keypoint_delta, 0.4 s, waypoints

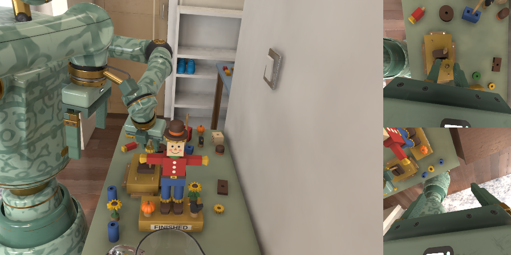R -183 311 501, -9 100 1, -12 0 -99, 110. L -90 494 763, 9 91 40, 98 0 -22, 31. Base. Camera 635, 4 48 88, 100 -8 0

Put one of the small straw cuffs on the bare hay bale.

R501501501501500499501500499 L501560500493500502503500498 B500500500
